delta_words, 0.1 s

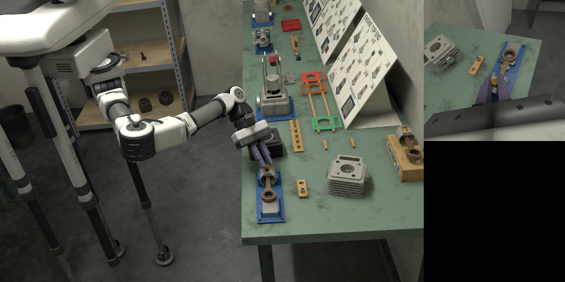R 44 828 1031, 35 70 -62, -87 0 -49, 14. Base. Camera 912, -8 57 82, 99 15 0

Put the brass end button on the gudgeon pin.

R down 5 close 14 B500500500
